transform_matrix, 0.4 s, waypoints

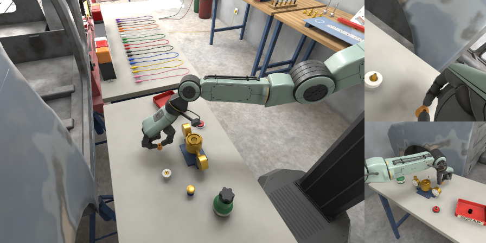R 776 -329 33, 0 0 -100, 99 -12 0, 4, tips 23 38 129, 25 70 131, 8 52 78, -14 50 70. Camera 879 115 642, -28 -63 -73, -91 41 0
matrix: 0.125 0.992 0.004 0.776 0.992 -0.125 -0.001 -0.329 0.000 0.004 -1.000 0.033; gripper: 0.004; thumb: 0.023 0.038 0.129; index: 0.025 0.070 0.131; middle: 0.008 0.052 0.078; ring: -0.014 0.050 0.070

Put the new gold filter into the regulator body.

matrix: 0.124 0.992 0.002 0.773 0.992 -0.124 0.000 -0.328 0.000 0.002 -1.000 0.044; gripper: 0.000; thumb: 0.023 0.048 0.124; index: 0.026 0.061 0.126; middle: 0.008 0.053 0.076; ring: -0.014 0.052 0.067
